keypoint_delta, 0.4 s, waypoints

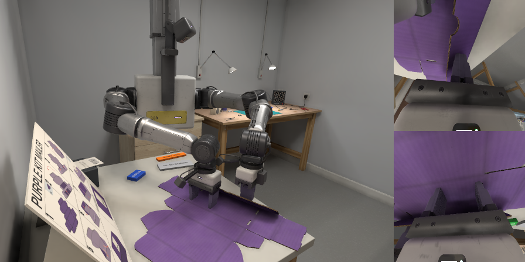R 39 422 651, 0 100 0, -82 0 58, 62. L 174 392 632, 0 100 0, 56 0 83, 0. Base. Camera 437, 1 29 96, 100 -4 0

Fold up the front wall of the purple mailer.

R499512502504500498495500501 L535479551498505494458486436 B500500500
